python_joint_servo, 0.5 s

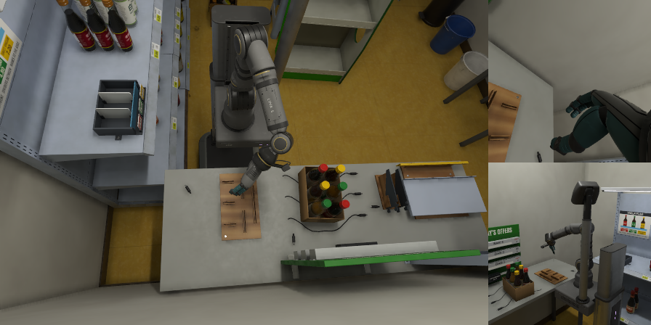R joints -3 -9 14 125 -56 61 78, 417 -28 240, -3 -36 -93, 78 -59 21, 48, tips 12 9 105, 17 70 105, 3 70 105. Torso joints 535. Base. Camera 650 -109 1098, -34 11 -93, 7 99 9
arm.servo_j([-0.058, -0.164, 0.252, 2.176, -0.980, 1.059, 1.369])
arm.gripper.move(0.048)
arm.move_thumb(0.012, 0.009, 0.105)
arm.move_index(0.017, 0.070, 0.105)
arm.move_middle(0.003, 0.070, 0.105)
torso.move(0.535)
base.move(0.000, 0.000, 0.000)

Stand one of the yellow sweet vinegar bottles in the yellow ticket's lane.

arm.servo_j([-0.232, -0.104, 0.456, 2.110, -1.020, 1.058, 1.436])
arm.gripper.move(0.049)
arm.move_thumb(0.013, 0.009, 0.105)
arm.move_index(0.017, 0.069, 0.105)
